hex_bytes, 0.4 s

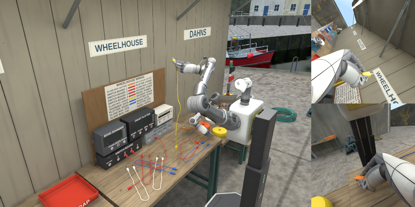R 526 1130 1880, 73 67 17, 23 0 -97, 2, tips 16 37 133, 17 61 135, 7 49 68, -11 46 60. L 129 319 1520, -74 -21 64, 66 0 75, 1, tips 17 -38 133, 18 -63 135, 7 -48 67, -11 -46 60. Base. Camera 1168, -1 38 92, 100 3 0

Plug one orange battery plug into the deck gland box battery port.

8278FA8407207F88BAFFF7F57C28307F183582C8008008008008008008028057FF800800800FF5800800800800800800800800800800800800800800800
